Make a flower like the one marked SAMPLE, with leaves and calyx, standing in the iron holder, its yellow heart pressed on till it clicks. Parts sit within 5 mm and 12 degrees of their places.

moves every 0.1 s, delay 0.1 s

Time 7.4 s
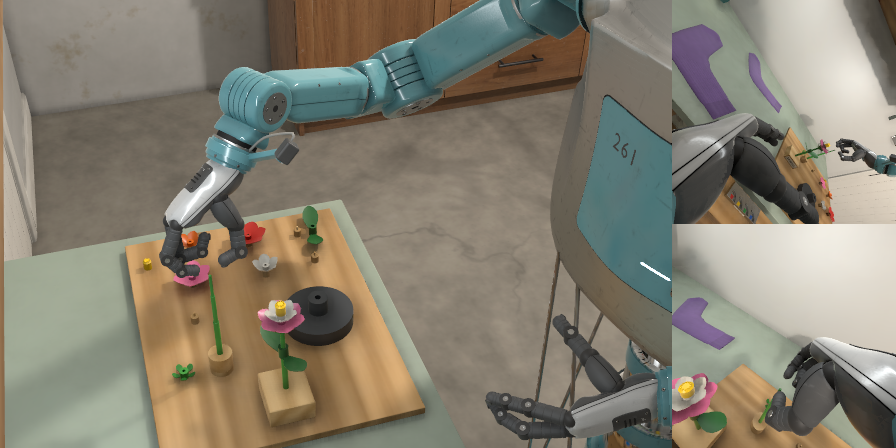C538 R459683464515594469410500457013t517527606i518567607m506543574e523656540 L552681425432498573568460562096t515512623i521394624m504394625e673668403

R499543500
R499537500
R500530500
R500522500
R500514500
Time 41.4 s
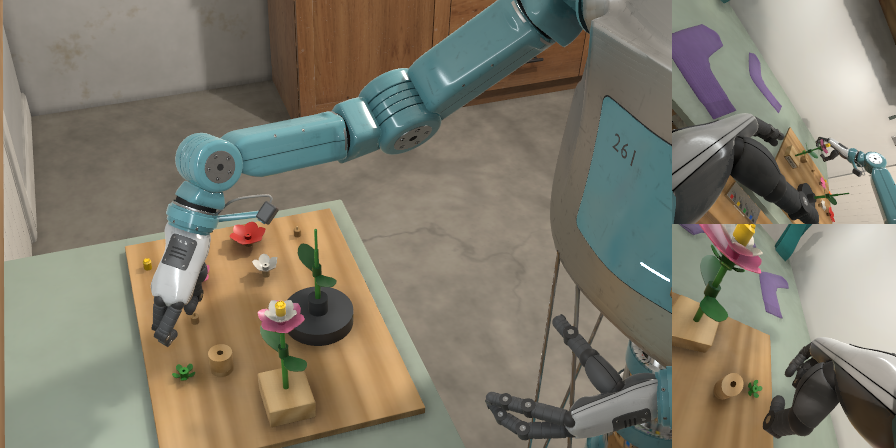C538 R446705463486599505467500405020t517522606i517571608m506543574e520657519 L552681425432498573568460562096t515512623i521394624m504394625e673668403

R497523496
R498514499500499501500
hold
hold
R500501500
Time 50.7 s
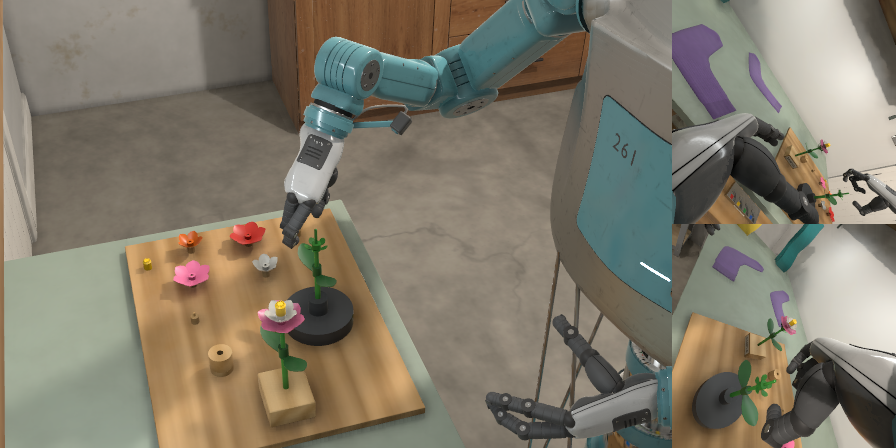C538 R486682488484599507457499410034t515513610i515580611m506543574e545665556 L552681425432498573568460562096t515512623i521394624m504394625e673668403

R474511511497517498500e501505493
R472513511497518498500e501505491
R473514511497518498500
R474515511497518498500
R474516511497518499500
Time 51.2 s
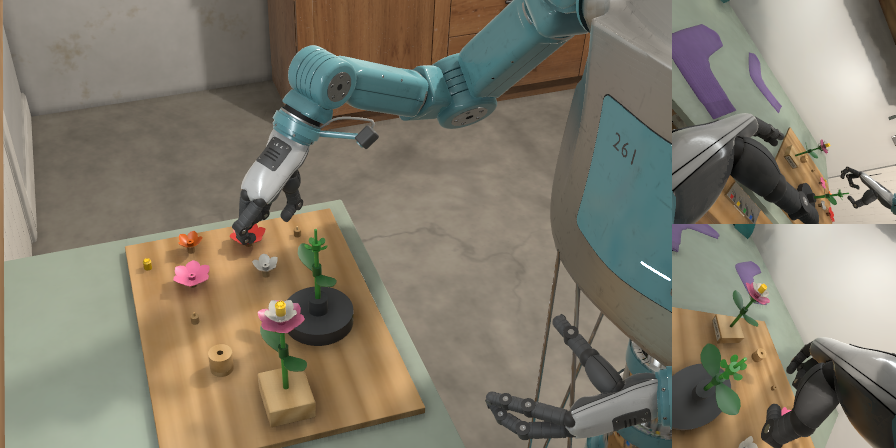C538 R473688494491599505431497427034t515513610i515580611m506543574e545667552 L552681425432498573568460562096t515512623i521394624m504394625e673668403

R474517511497518499500
R474517511497517498500
R474516511497517498500
R475517511497518498500
R475517511497518498500
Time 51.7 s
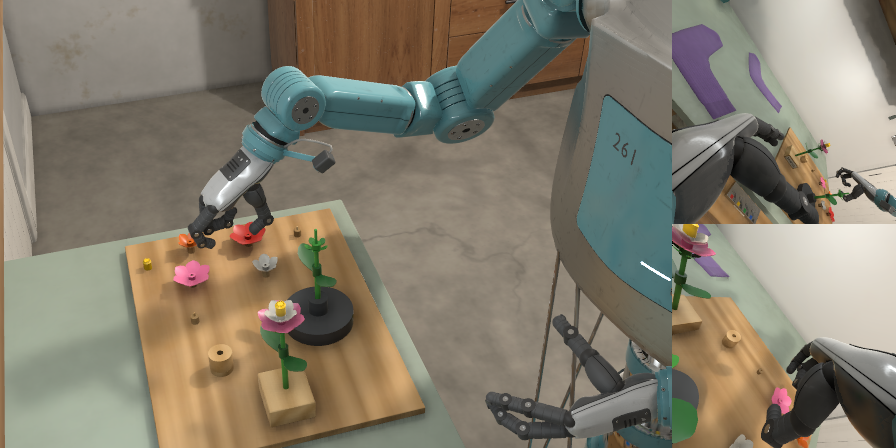C538 R461696499495600502414497450034t515513610i515580611m506543574e543669545 L552681425432498573568460562096t515512623i521394624m504394625e673668403

R476518511498518498500
R476518510498518499500
R477519510497518499500
R478520510497517499500
R482519508498514499500
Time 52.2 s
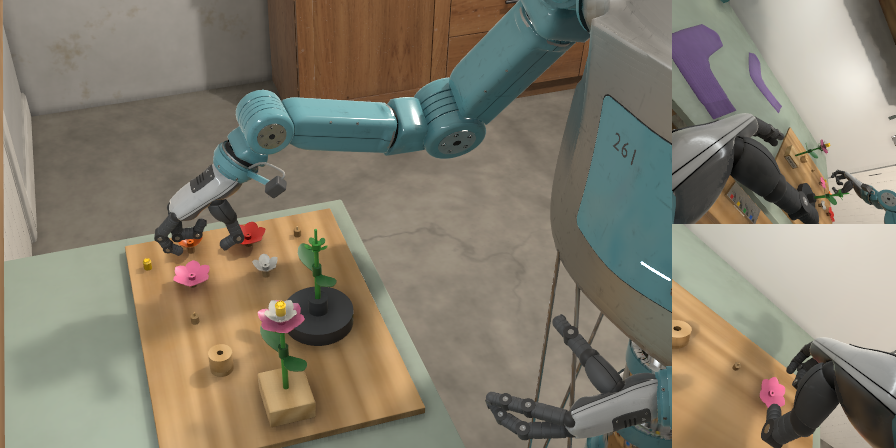C538 R448706505500600497401499483034t515513610i515580611m506543574e539670537 L552681425432498573568460562096t515512623i521394624m504394625e673668403

R489516505499510499500
R495511502499506500500
R498505501
hold
hold
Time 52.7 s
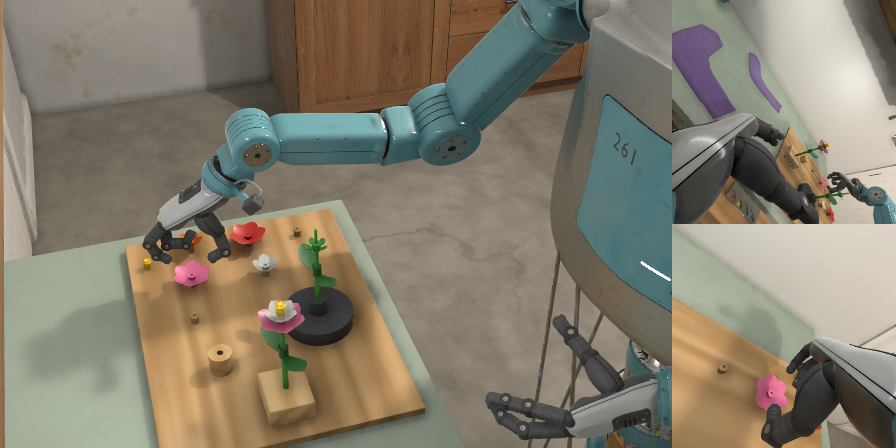C538 R443712507500600494400500496034t515513610i515580611m506543574e537670532 L552681425432498573568460562096t515512623i521394624m504394625e673668403

hold
R500509500
R500517499
R501518499
R501513500
R501508500
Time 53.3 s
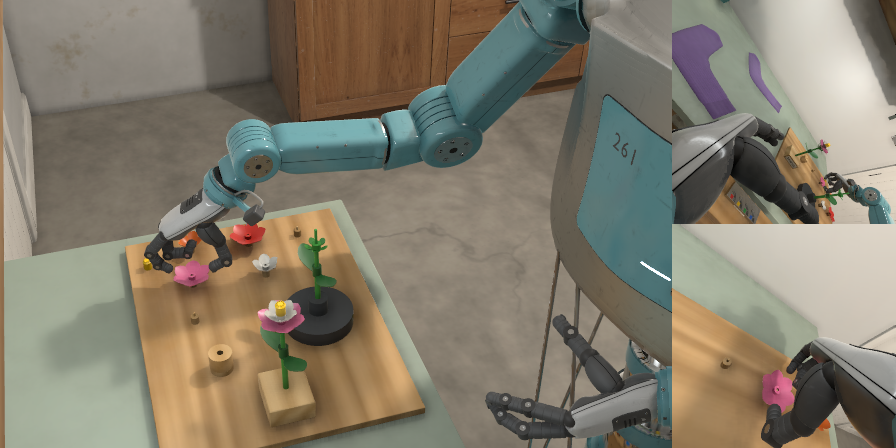C538 R443718507500600495400500496034t515513610i515580611m506543574e537670531 L551681425432498573568460562096t515512623i521394624m504394625e673668403

hold
hold
hold
Rt501505497i501496497
hold
Rt501505498i501496498
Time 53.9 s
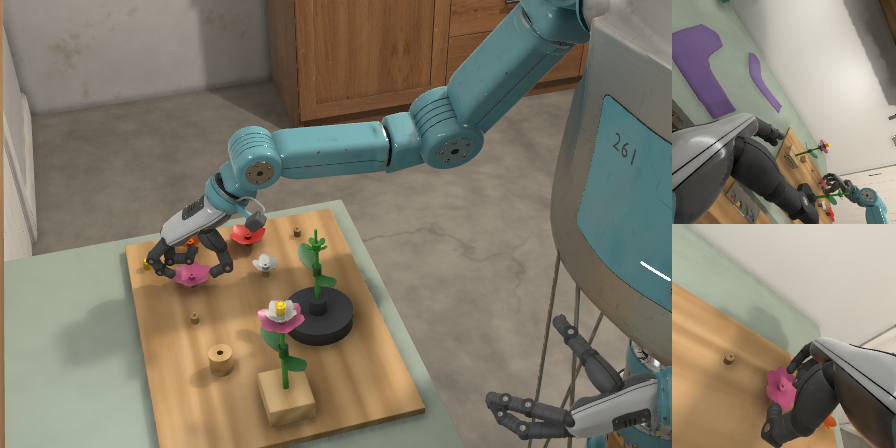C538 R444720507500600495400500496030t516515608i516578609m506543574e538671531 L552681425432498573568460562096t515512623i521394624m504394625e673668403

Rt500504499i500497499
Ri500499500
Rt500502499i500498499m500500499
R499499500m500500497
R499496500
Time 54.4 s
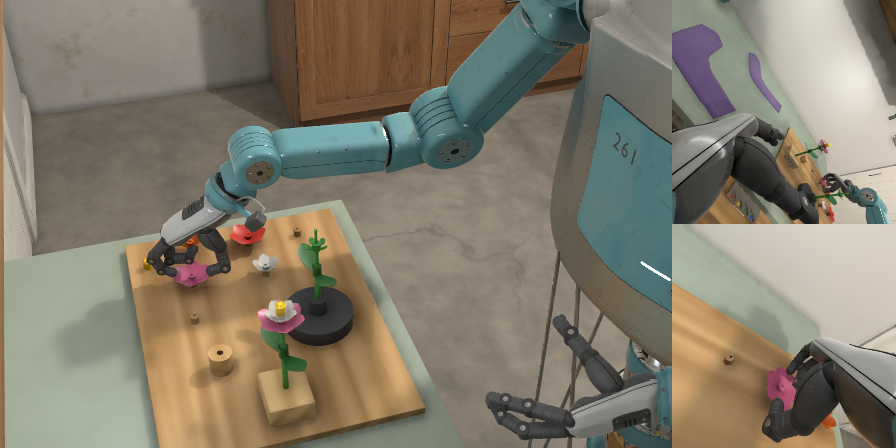C538 R444719507500600495400500496026t516519606i516576608m506543574e538671531 L552681425432498573568460562096t515512623i521394624m504394625e673668403

R500492500m500500497
R500490500m500500497
R500490500
R500491500
R500493500
